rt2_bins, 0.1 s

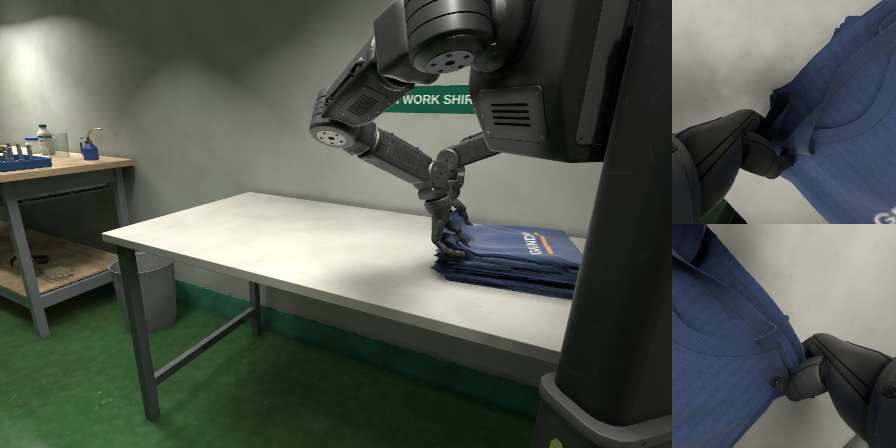R 558 -198 85, -32 -65 -69, 40 57 -72, 3, tips 17 34 104, 18 50 106, 4 48 105, -10 44 102, -23 45 92. L 373 -72 85, -49 -69 -53, -31 -43 85, 3, tips 13 -34 103, 18 -51 105, 3 -50 105, -10 -47 103, -24 -47 92. Base. Camera -371 468 408, 92 -26 -30, -26 -96 1

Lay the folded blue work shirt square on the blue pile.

0 128 128 128 128 128 128 255 127 120 130 128 133 129 128 131 129 128 130 128 128 131 128 128 128 128 128 128 128 255 128 136 130 128 124 129 128 126 129 128 126 128 128 126 128 128 128 128
